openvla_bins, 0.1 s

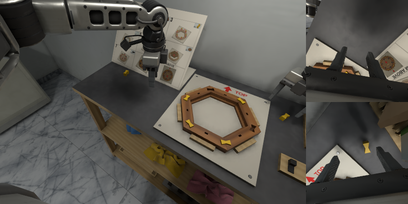R 480 9 516, 0 67 74, 46 66 -59, 86. L 1 -85 525, 0 67 74, 17 -73 66, 46. Base. Camera 444, 0 -67 -74

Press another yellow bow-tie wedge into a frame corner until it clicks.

128 132 132 128 128 128 200 128 128 128 128 128 128 106 128 128 128
